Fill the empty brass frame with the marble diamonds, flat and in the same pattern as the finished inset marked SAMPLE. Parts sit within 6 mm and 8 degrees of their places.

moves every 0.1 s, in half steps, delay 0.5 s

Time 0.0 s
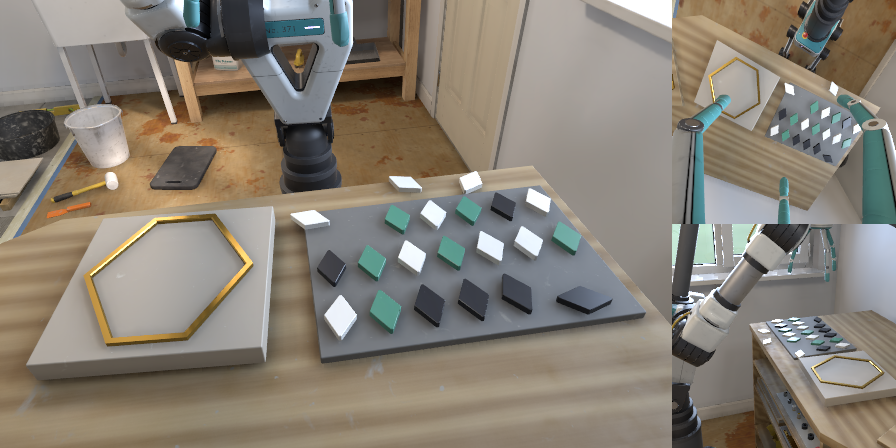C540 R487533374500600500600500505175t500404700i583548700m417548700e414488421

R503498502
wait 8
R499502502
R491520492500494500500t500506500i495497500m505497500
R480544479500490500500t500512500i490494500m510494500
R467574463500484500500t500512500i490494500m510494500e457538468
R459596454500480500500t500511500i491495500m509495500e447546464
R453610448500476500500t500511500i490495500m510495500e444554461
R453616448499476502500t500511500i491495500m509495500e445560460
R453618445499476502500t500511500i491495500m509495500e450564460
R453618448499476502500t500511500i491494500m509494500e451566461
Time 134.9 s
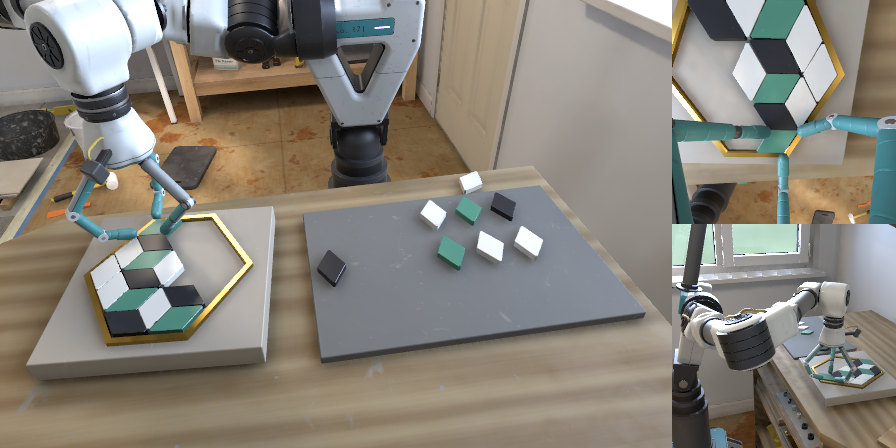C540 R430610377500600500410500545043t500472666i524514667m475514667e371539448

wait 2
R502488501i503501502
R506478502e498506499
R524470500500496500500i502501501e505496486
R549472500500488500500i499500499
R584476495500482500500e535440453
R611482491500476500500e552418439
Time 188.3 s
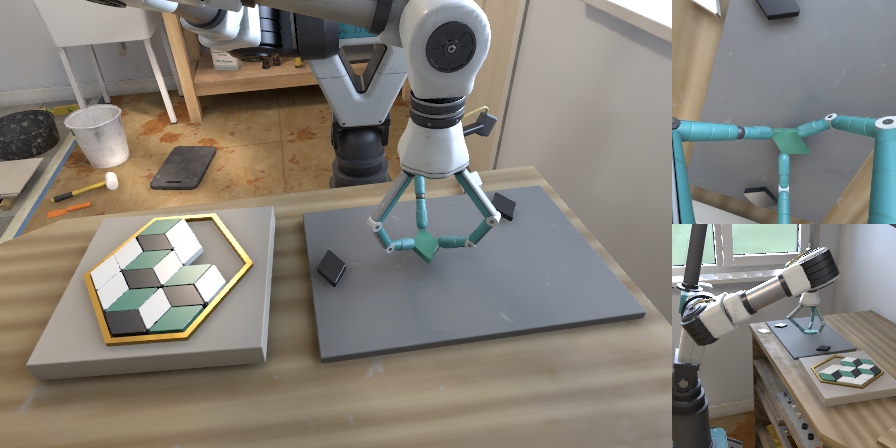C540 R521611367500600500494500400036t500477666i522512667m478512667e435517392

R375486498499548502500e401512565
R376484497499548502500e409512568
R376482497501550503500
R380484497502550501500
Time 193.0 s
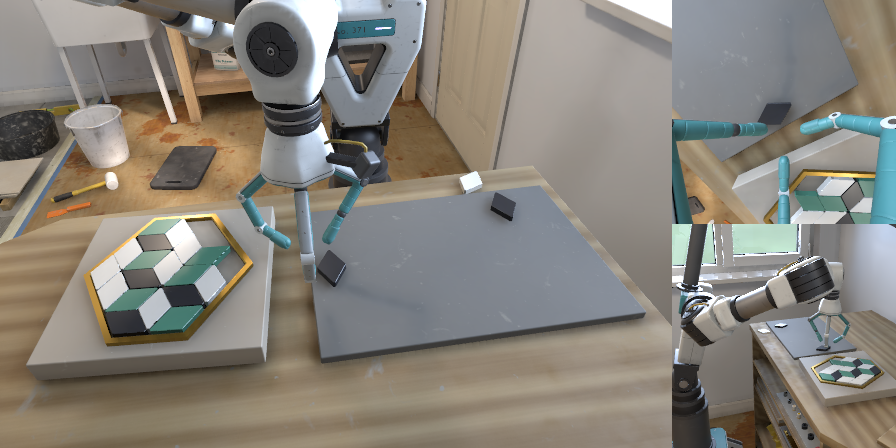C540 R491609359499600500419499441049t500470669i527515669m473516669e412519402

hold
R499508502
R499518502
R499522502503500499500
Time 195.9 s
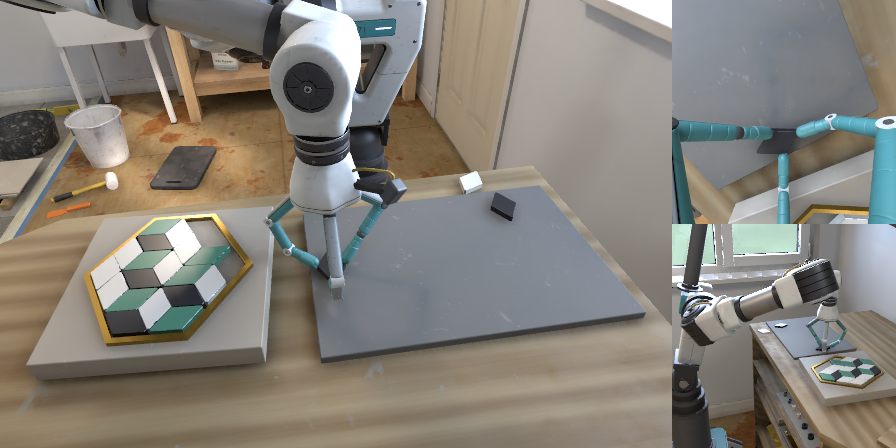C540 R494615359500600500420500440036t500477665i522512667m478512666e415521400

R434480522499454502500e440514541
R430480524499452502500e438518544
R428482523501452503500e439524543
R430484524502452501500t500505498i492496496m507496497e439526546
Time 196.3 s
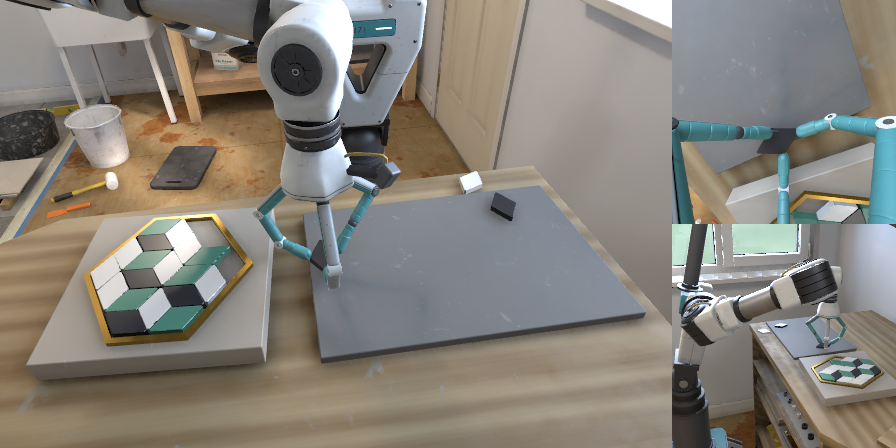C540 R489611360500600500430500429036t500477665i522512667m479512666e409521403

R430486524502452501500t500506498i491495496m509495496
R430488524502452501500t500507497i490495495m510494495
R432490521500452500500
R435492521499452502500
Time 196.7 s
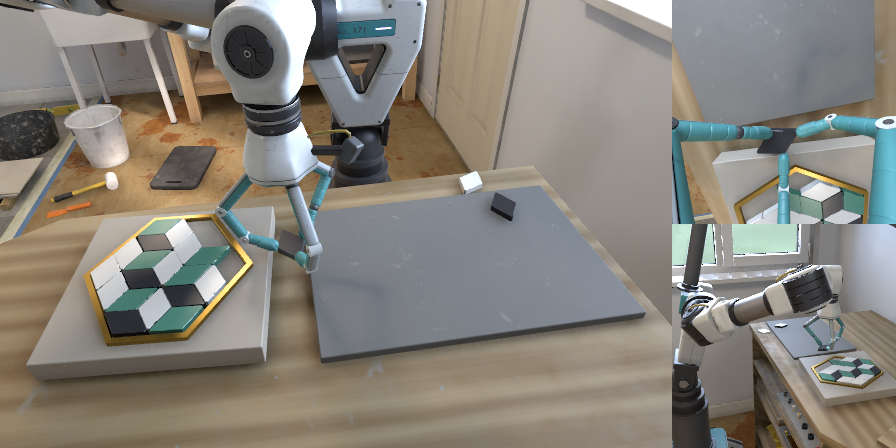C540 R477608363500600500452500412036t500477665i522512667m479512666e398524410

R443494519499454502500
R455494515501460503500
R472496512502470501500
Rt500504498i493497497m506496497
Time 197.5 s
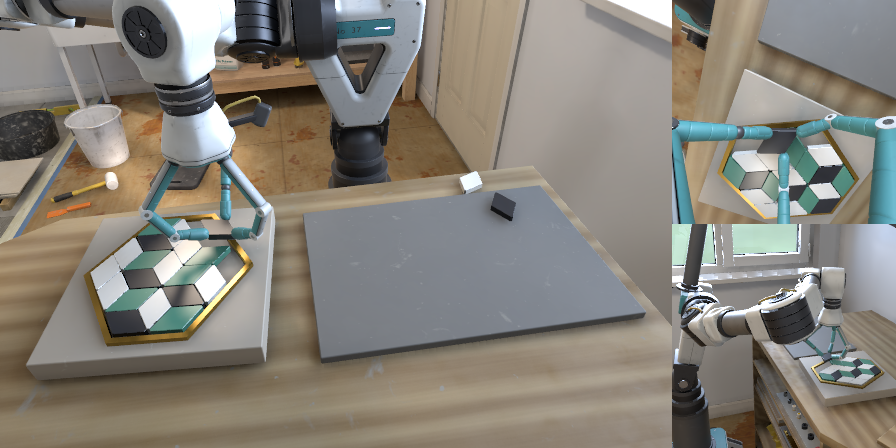C540 R456606369500600500502500400036t500477666i522512666m479512666e382533425

R502498501
R502506501
R502514501e497506501
R502518501e497506501
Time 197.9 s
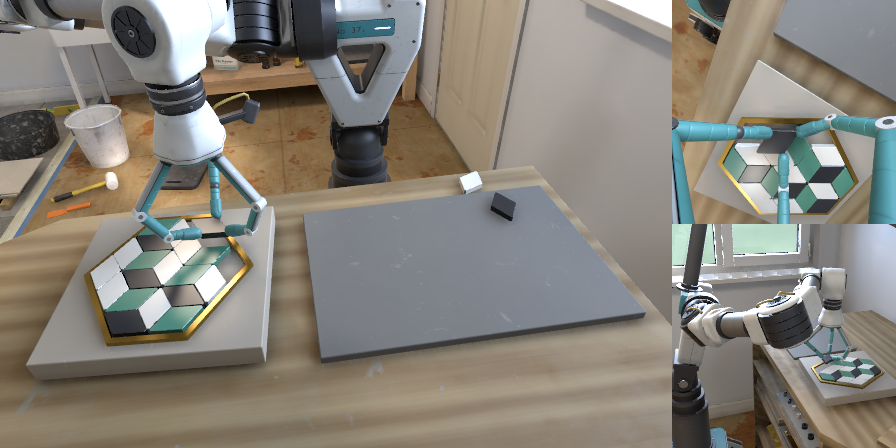C540 R455606370500600500507500400036t500476666i522512666m478512666e382534425

R502516501e497506501
R502514501
R500510500t500503498i495497498m505497498
R500506500t500501499i498499499m502499499
Rt500499500i501500500m499500500
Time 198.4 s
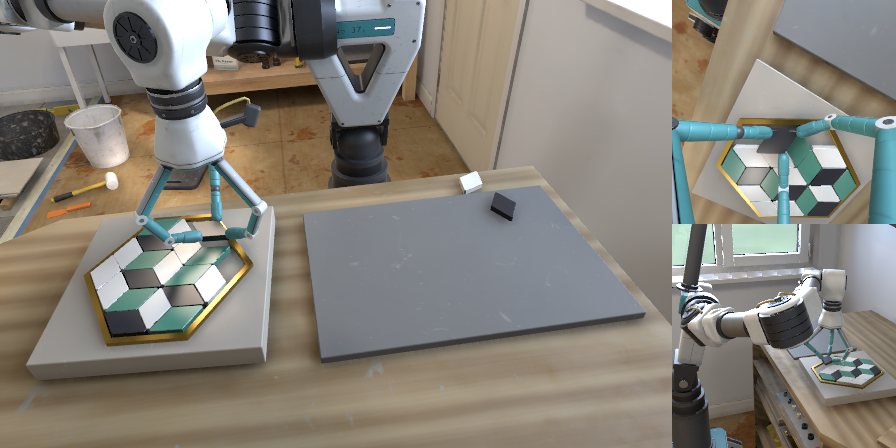C540 R455608370500600500506500400036t500476666i522512666m478512666e382534425

Ri501501500m499501500
Rt500498500i502502500m498501500
Rt500495502i504503501m496503501
Rt500495503i504502502m496503502
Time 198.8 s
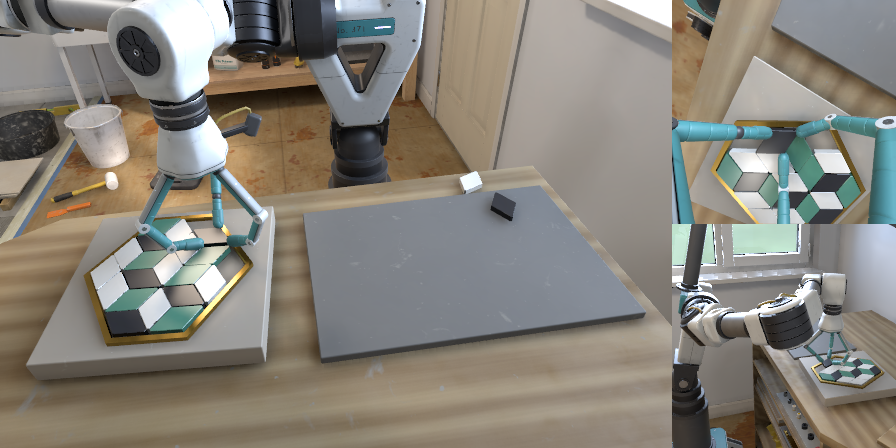C540 R455610369500600500506500400036t500476665i522512667m479512666e382535425

hold
Ri501501501
Rt500499500
Rm498501502
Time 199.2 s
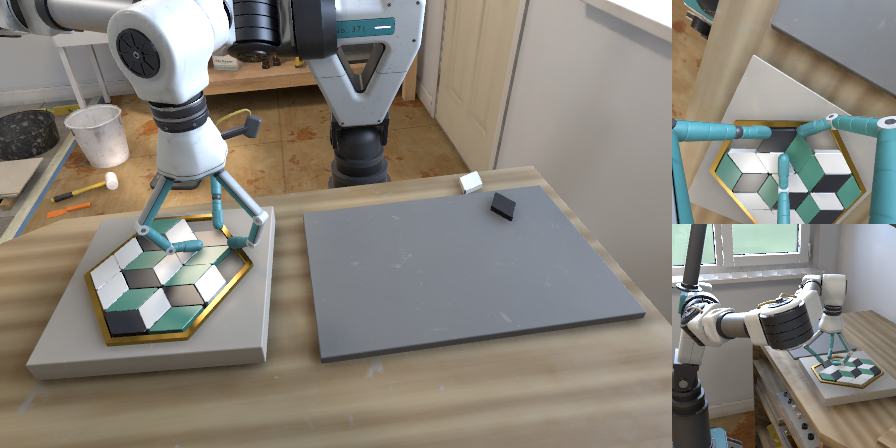C540 R455610369500600500506500400041t500473666i524514667m476513667e382535425

Rm498502502
Rm497502502
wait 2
R502488501
R505478503
R523470506
R547468513m501499500
R580474519499498502500m501499499e538462466
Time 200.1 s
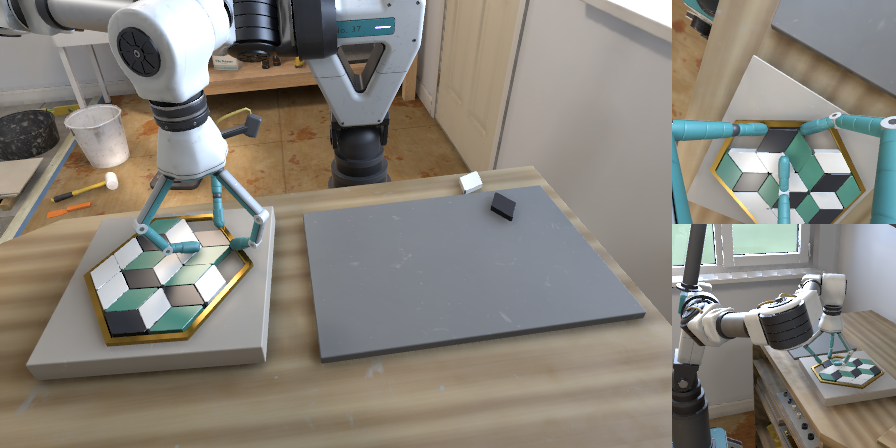C540 R455610369500600500506500400048t500469668i526515668m474515668e382535425

R606482522e557454449
R623488527e571452440
R629492528e577456439
R628496530e581462439
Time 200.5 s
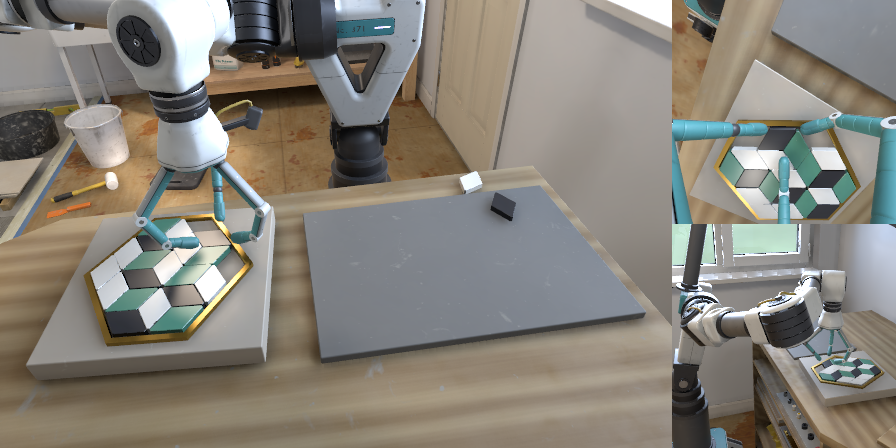C540 R458606370500600500507500400049t500469668i526515668m472516669e383533423

R628498530499498497500e587466441
R628500530e590470443
R628502530e596474445
R628504530501498498500e600478447
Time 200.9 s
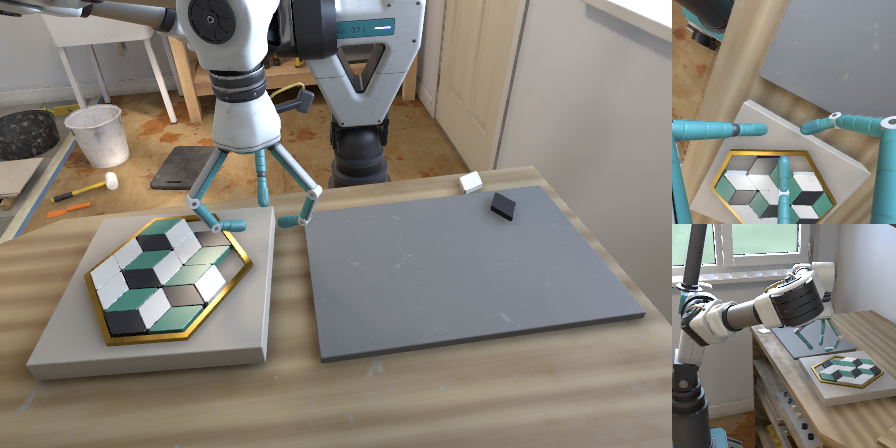C540 R479604375499600500507500400049t500469668i526515668m473515668e396524414

R629504528e605482451
R628504530e610482457
R628506530e612488461
R626508529e613492466
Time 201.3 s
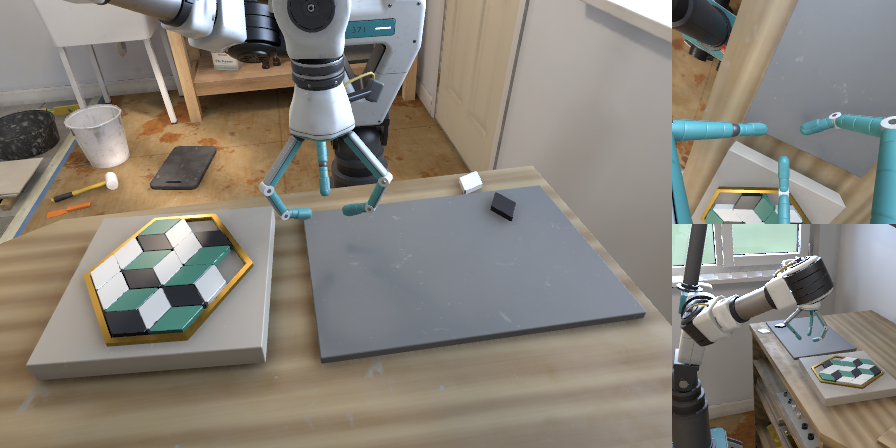C540 R498604379499600499508499400049t500469668i526515668m473515668e412517404

R626510529e617496471
R626512529498498499500e614500476
R626514529e616502483
R622516528
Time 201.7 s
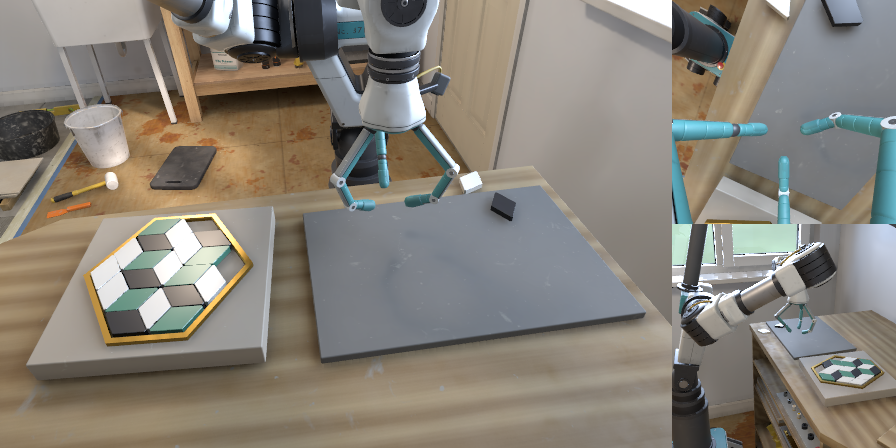C540 R523605384499600500509500400049t500469668i526515668m473515668e432513396

R609518525
R588520520501498498500
R563520514
R535514509
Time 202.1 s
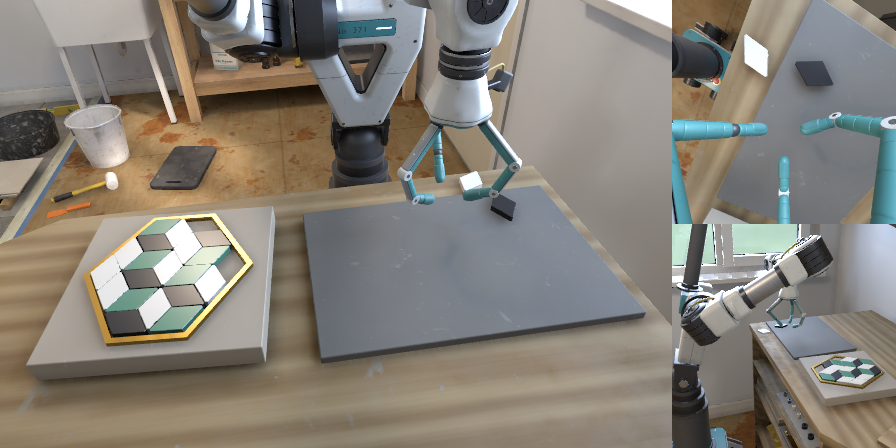C540 R542608388499600500510500400049t500469668i526515668m473515668e454512392

R515506506
hold
hold
hold
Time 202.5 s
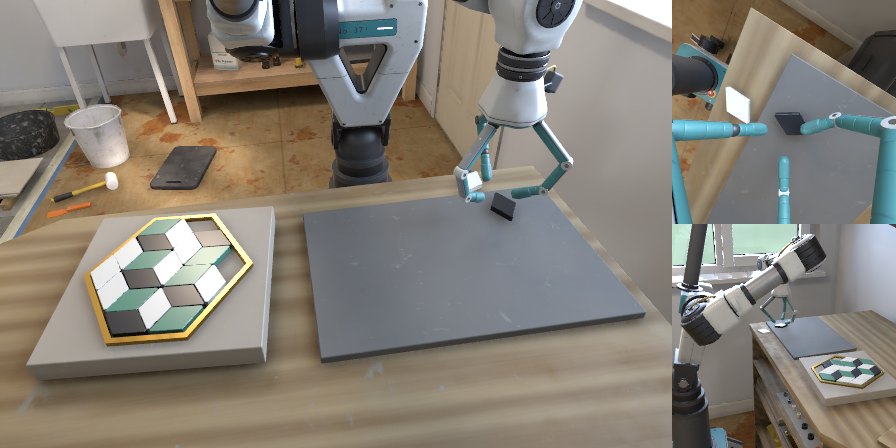C540 R559612392499600500510500401049t500469668i526515668m473515668e470514391

R502510501
R502520501498498499500
R502524501
R500520500
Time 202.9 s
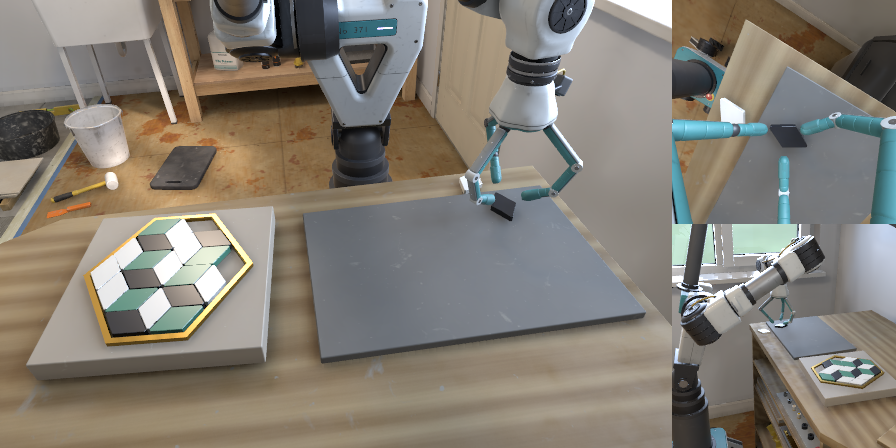C540 R560612392500600500511500401049t500469668i526515668m473515668e471515390

R502512501500500500500
hold
hold
Rt500503499i498499499m503499499
R501498503t500508499i493496499m508496499
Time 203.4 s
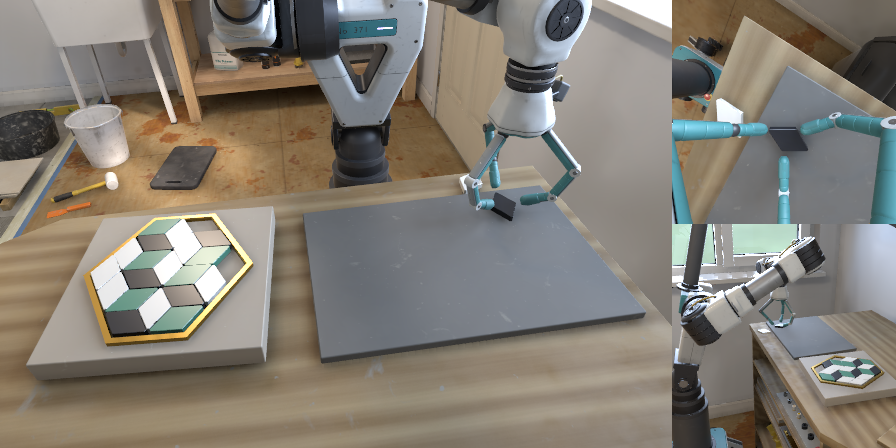C540 R560616392500600500511500401049t500469668i526515668m473515668e472517389

Rt500504500i498499500m502499500
Rt500503498i496498498m504498498
Rt500506496i492495495m508495495
Rt500509495i488493494m512493494
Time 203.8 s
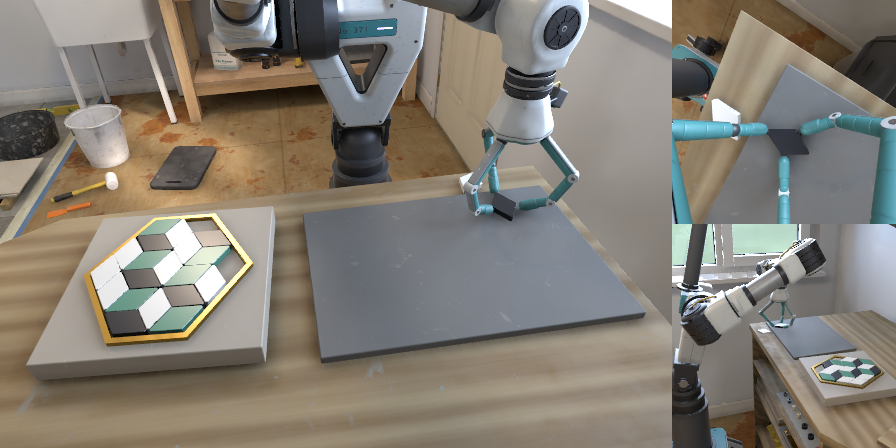C540 R560617392500600500511500401048t500469668i526515668m473515668e472517389

Rt500504499i493496498m507496498
Rt500503499i493496497m507496497
Rt500504499i492496497m508496497
Rt500505498i491495496m509495496
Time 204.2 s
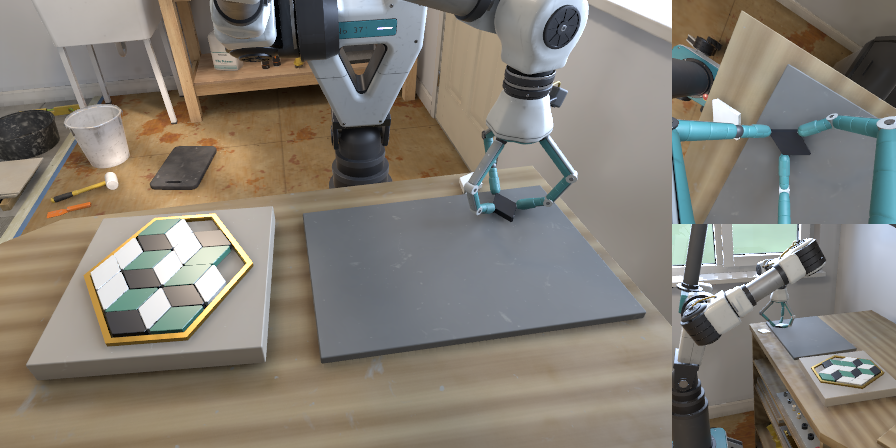C540 R559617392500600500511500401039t500475667i523513667m478513667e472517389

hold
Rt500506497i490494495m510494495
hold
R502496501e502498501
R502486501e499492504
R496478502500498500500
R486474503500494500500
R465476498500488500500
R440482495500482500500
R414488494499478502500
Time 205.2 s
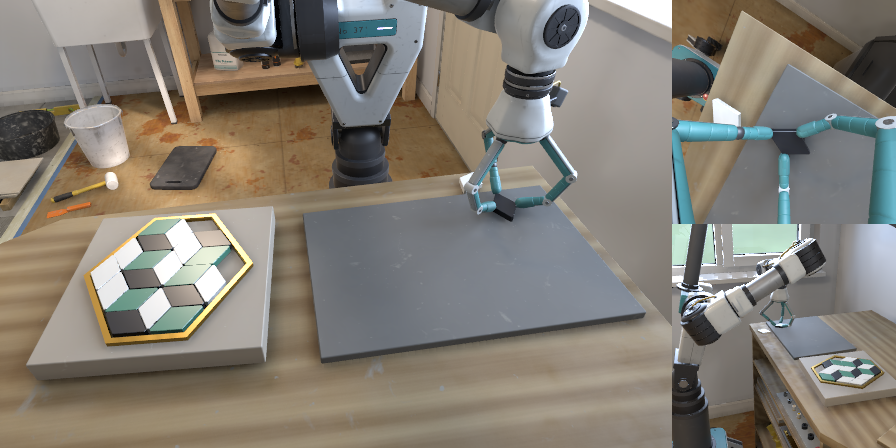C540 R559616392500600500511500401036t500477665i522512666m478512666e472516390

R392494491499474502500e390502501
R380498490500470500500e377510505
R373500490500470500500e371516511
R372502492502470501500e370524515
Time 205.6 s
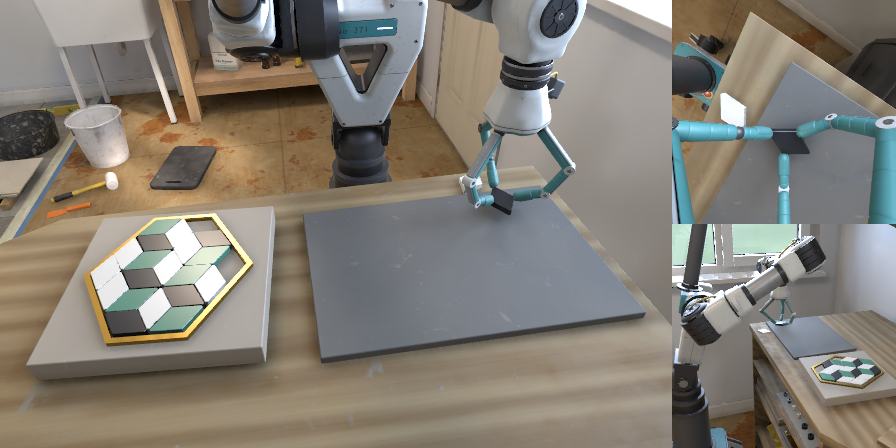C540 R554612392500600500517500401036t500477665i522512666m478512666e465515390

R373502490501470503500e372524523
R373500490501468503500e374526532
R373498490501468503500e369530541
R373494490499470502500e374534549
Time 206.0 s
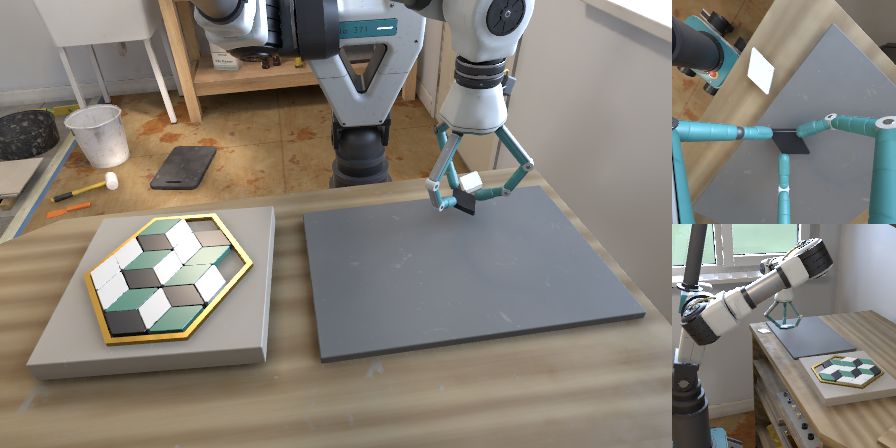C540 R538612390501600500531499405036t500477665i522512666m478512666e445516391

R372492492499470502500e374536559
R373488490499470502500e378538567
R373484490501470503500e387540572
R373482490501470503500e391542580
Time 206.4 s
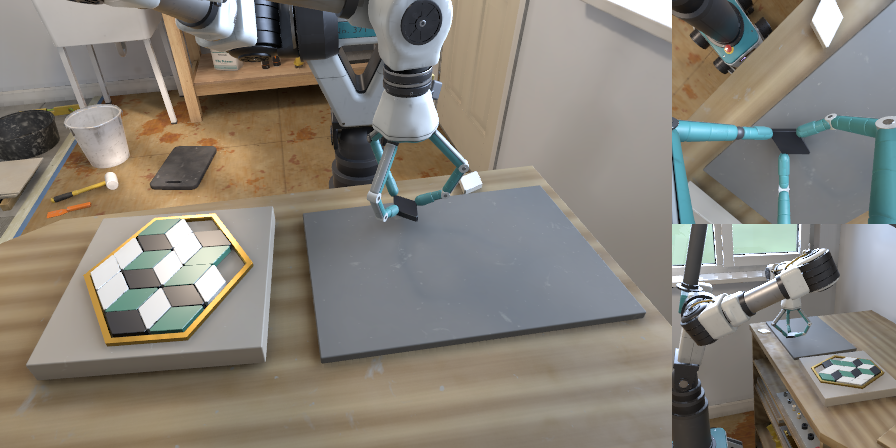C540 R512612387501600500550499413036t500477665i522512666m478512666e423520396

R373480490501470503500e398546585
R373480490499470502500e405552588
R373482490501470503500e414552589
R376484490501470503500e425552587
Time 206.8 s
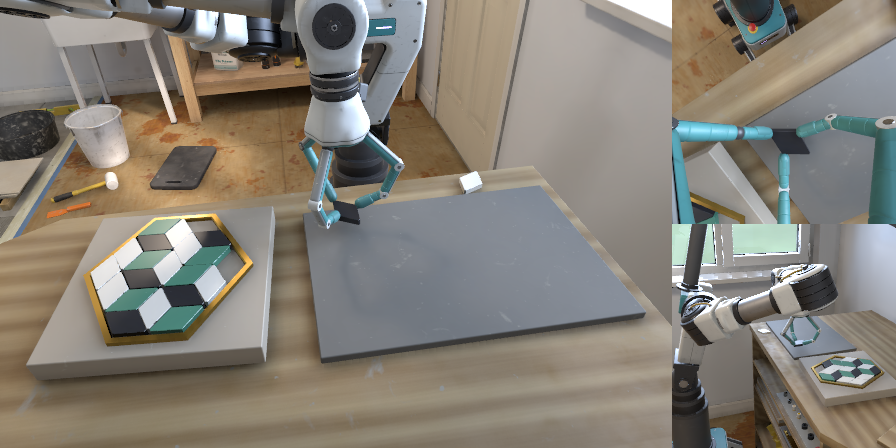C540 R490611385501600500565499424036t500477665i522512666m478512666e401526407

R382486491501468503500
R398488493499470502500
R421492494499474502500
R449494496501482503500
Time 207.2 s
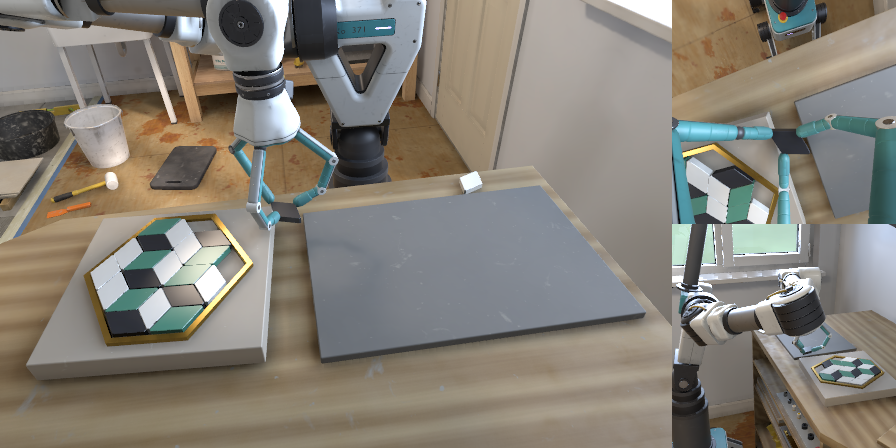C540 R471608383501600500576499435036t500477665i522512666m478512666e384534422

R474496499501490503500
hold
hold
hold
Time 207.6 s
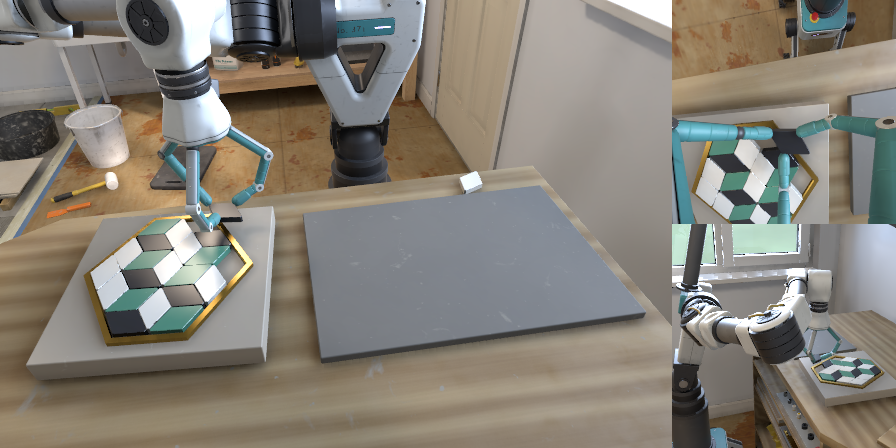C540 R449606381501600500587499451036t500477665i522512666m478512666e374542434

hold
R504504501499502502500
R504512501
R504516501
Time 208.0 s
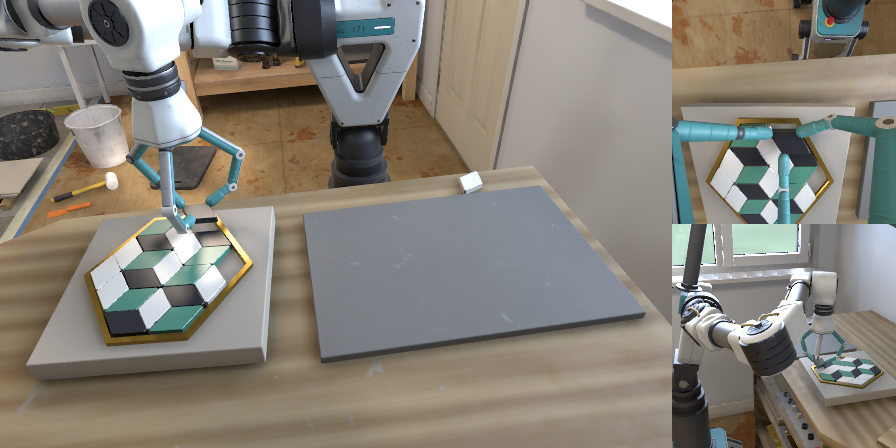C540 R445606381500600500590500455036t500477665i522512666m478512666e373544436

R502516501
R502512501
R502510501t500505498i492496496m508496496
Rt500502499i497499499m503498499
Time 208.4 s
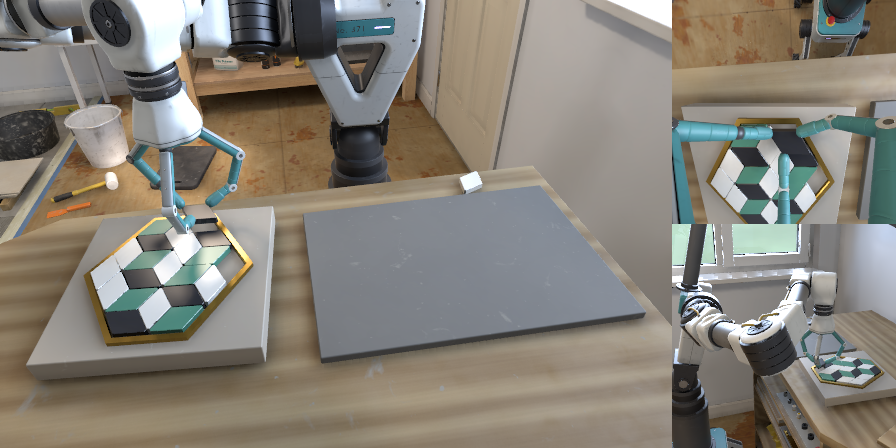C540 R446607380500600500589500455036t500477665i522512666m478512666e373544436

Rt500499500i501500500m499500500
R502498501t500498500i501501500m499501500
Rt500498500i502501500m498501500
Rt500495502i504503501m496503501
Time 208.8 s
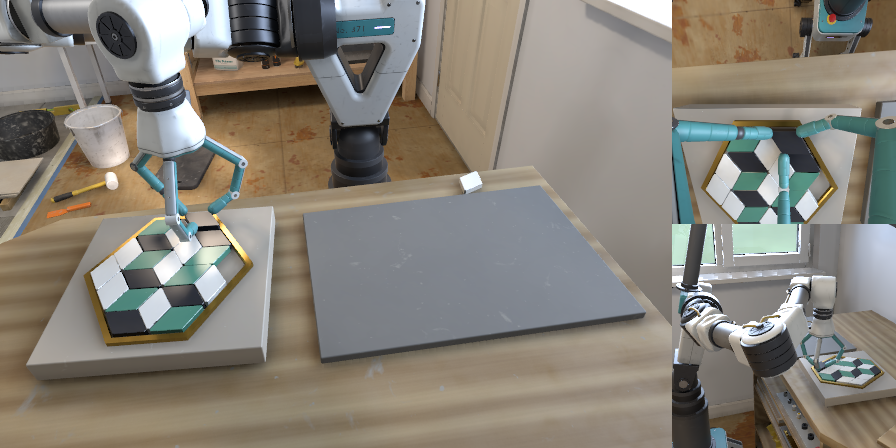C540 R446610380500600500589500455036t500477665i522512667m478512666e373545436

Rt500495503i504502502m496502502
hold
Ri501501501
Rt500499501m499501501
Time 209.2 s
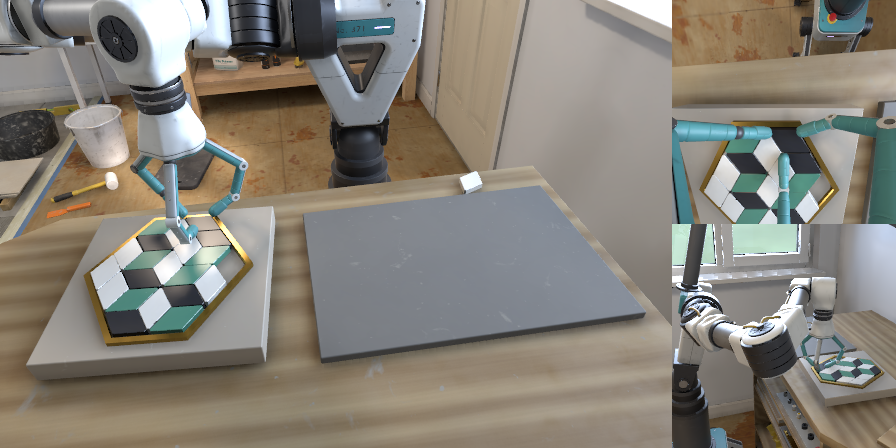C540 R446610380500600500589500455039t500475665i523513667m477513667e373545436

hold
Rm498501501
Rt500499500
Rm498502501
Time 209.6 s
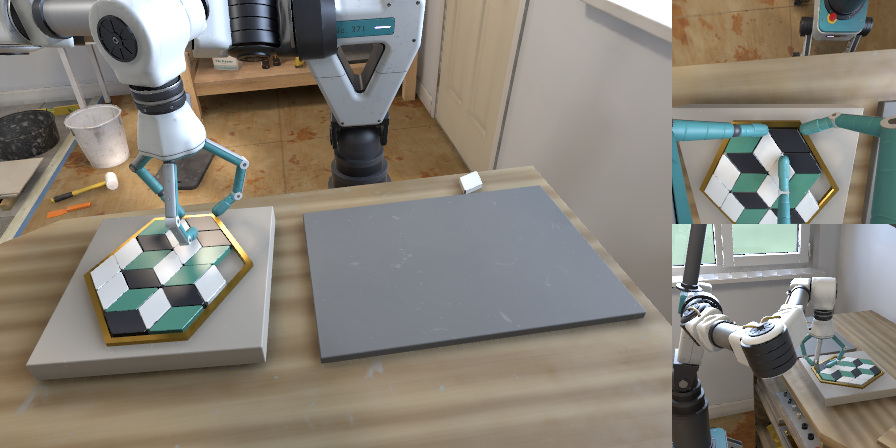C540 R446610380500600500589500455048t500470668i527515669m474515668e373545436

hold
R502492501
R502482501m499501502
R514474505
R535470512500496500500m501499500
R566474521500492500500m501499499e524464468
R599480529500486500500e537452450
R620488537500484500500e550448435
R631494539500484500500e562448424
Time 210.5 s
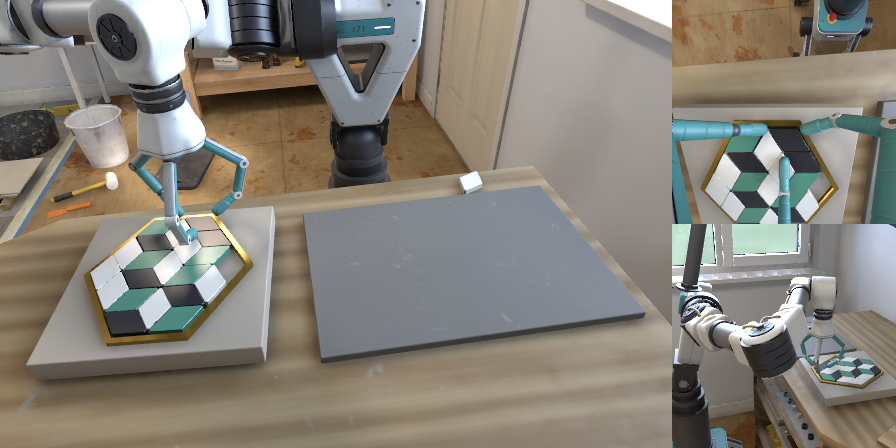C540 R446608380500600500589500455050t500469668i527515669m472516670e374544435

R632498541501484498500e570448424
R632502541501484498500e581450422
R632502541501484498500e588454422
R631504542501484498500e597458423
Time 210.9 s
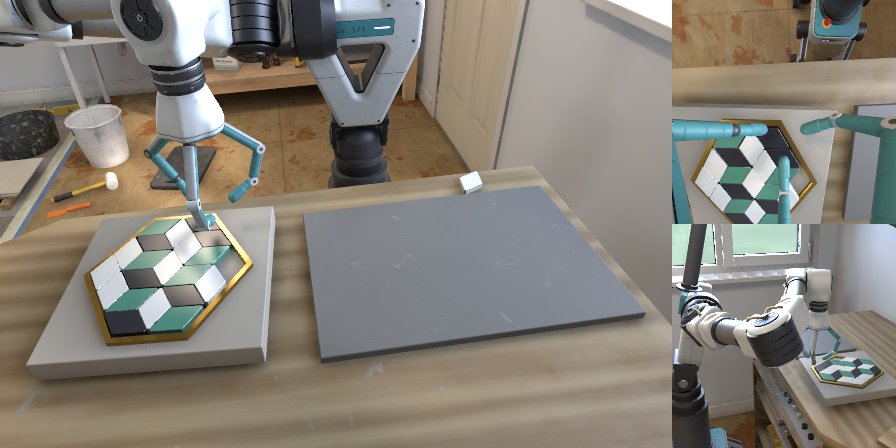C540 R457605383500600499591500459049t500469668i527515669m473516669e380536427

R631506542501484498500e604462426
R632508541499484497500e612470429
R632510541499484497500e619476434
R632508541499484497500e626478441
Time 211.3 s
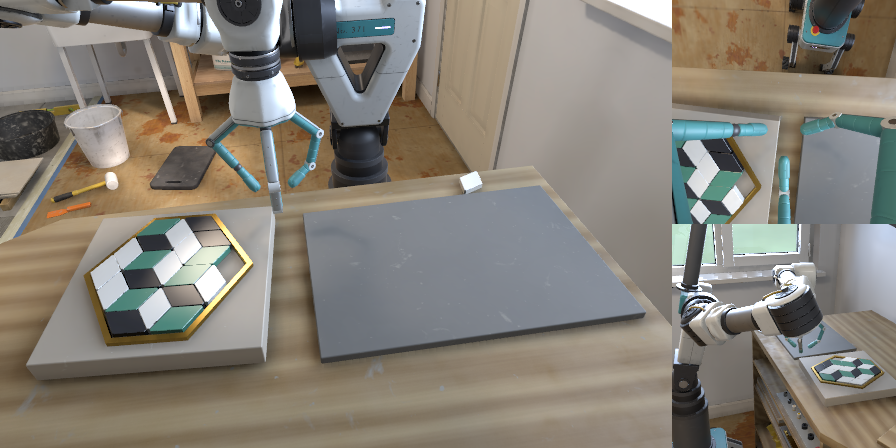C540 R482605391499600499595501469049t500469668i527515669m473515669e395526413

R631510542501484498500e628482448
R630512541501484498500e630486456
R631514539501484498500
R631516539499484497500
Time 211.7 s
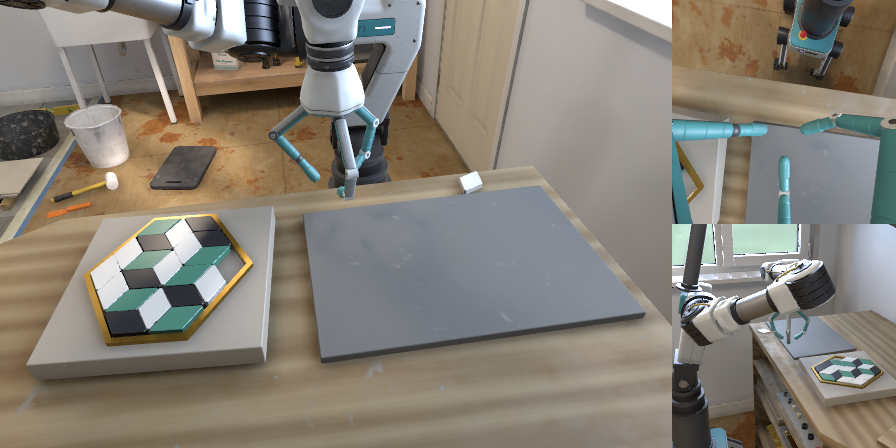C540 R505607398499600499598501479049t500469668i527515669m473515669e416519400

R626518539499484497500
R620520537499484497500e623512483
R602522532501486498500e606512491
R579524526499486497500
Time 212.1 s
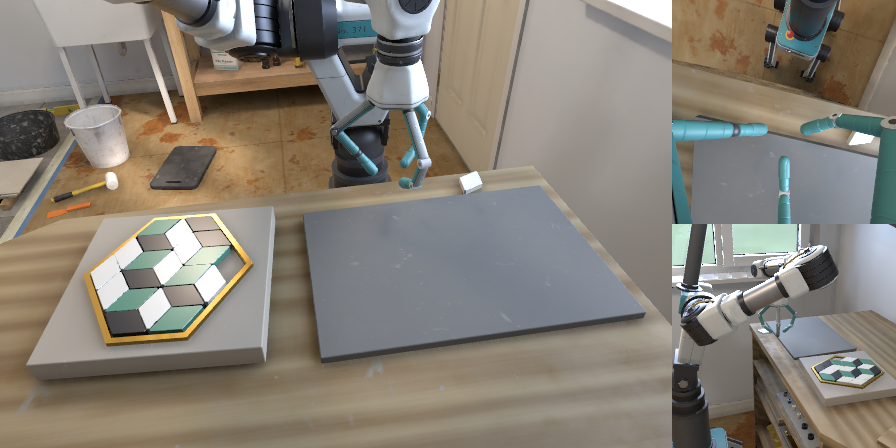C540 R524608404499600500599501487049t500469668i527515669m473515669e440515392

R550520515
R525510510498494499500
hold
hold
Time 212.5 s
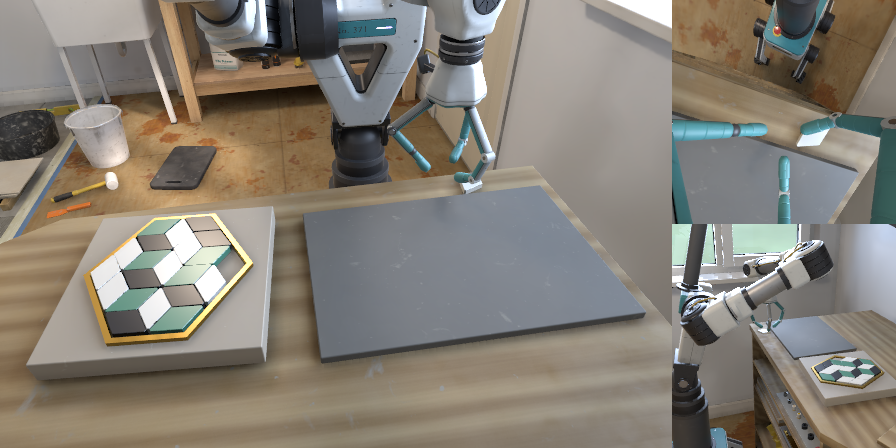C540 R548612411499600500600501497049t500469668i527515669m473515669e462516389

hold
hold
R499510502499502497500
R498522503498502496500
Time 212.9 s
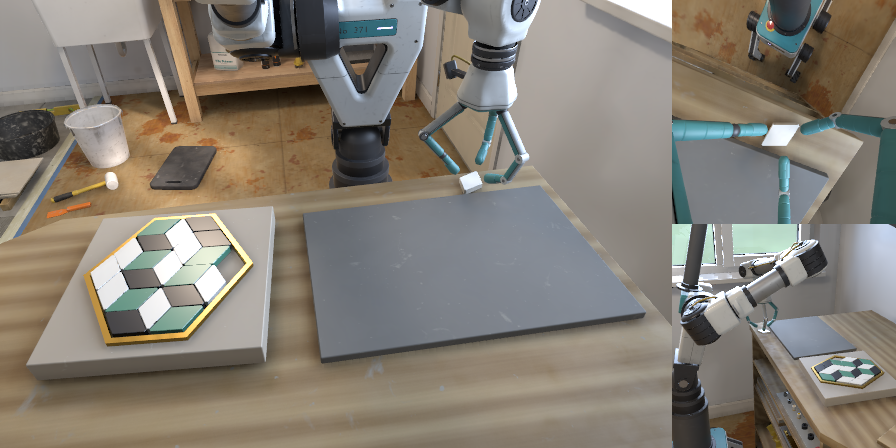C540 R554615413500600500600500502049t500469668i527515669m473515669e469518389

R498526503
R499520502
R501512503
hold
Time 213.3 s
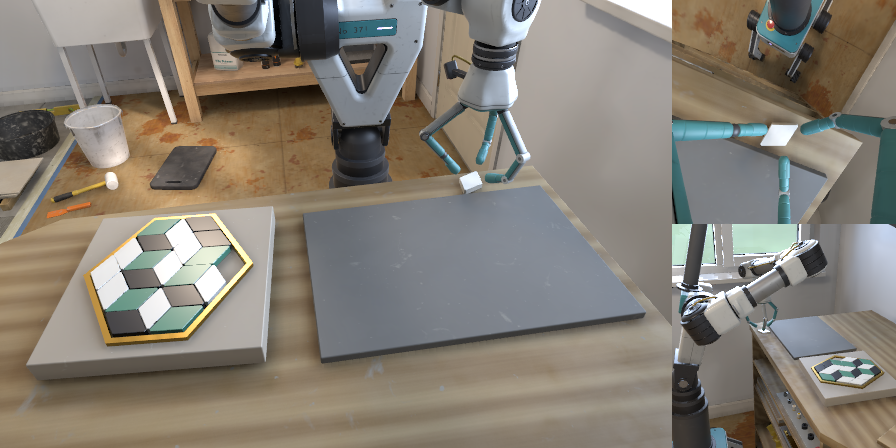C540 R554615413500600499600500502049t500469668i527515669m473515669e469518388

hold
Rt500503499i498499499m502499499
Rt500508499i493496499m507496499
Rt500504500i498499500m502499500
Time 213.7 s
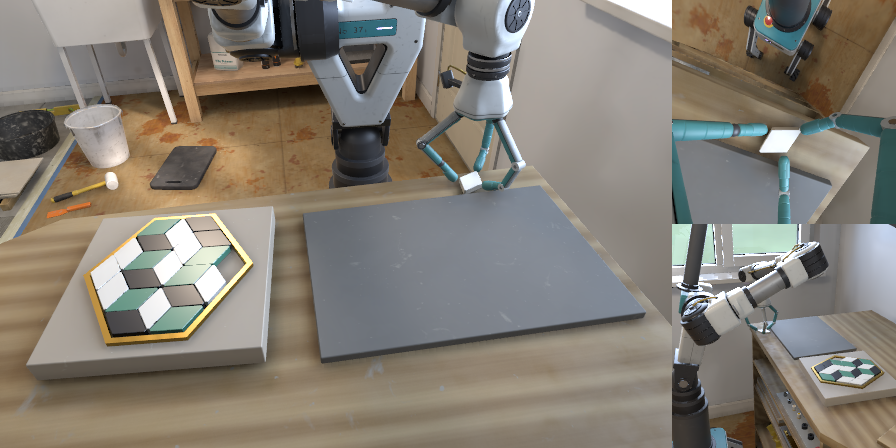C540 R553619413502600499600498501049t500469668i527515669m473515669e469519388

Rt500503499i495497498m504497498
Rt500506496i492495495m508495495
Rt500510494i488493493m512493493
Rt500505497i493496497m508496497
Ri492496497
